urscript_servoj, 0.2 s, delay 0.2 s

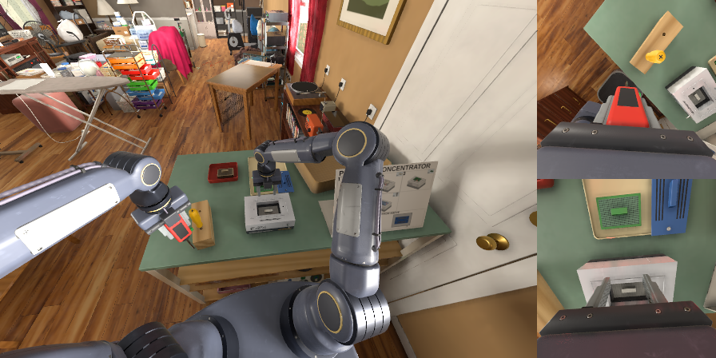R joints 1 46 19 87 -38 60 43, 515 -122 118, -1 0 -100, -12 -99 0, 57. L joints -44 3 -23 114 -19 72 62, 330 176 275, 0 0 -100, 57 -82 0, 42. Torso joints 583. Base. Camera 40 -10 737, 66 -16 -74, -24 -97 0
servoj([0.0214, 0.8001, 0.3259, 1.5230, -0.6668, 1.0509, 0.7435]) # right
rq_move(123) # right
servoj([-0.7626, 0.0524, -0.4085, 1.9843, -0.3243, 1.2555, 1.0902]) # left
rq_move(158) # left
set_torso([0.583])
set_base([0.000, 0.000, 0.0000])

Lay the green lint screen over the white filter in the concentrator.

servoj([0.0198, 1.0533, 0.3387, 1.0293, -0.6759, 1.2422, 0.5628]) # right
servoj([-0.7628, 0.0522, -0.4082, 1.9855, -0.3242, 1.2550, 1.0910]) # left
rq_move(189) # left
set_torso([0.585])
set_base([0.000, 0.000, -0.0001])
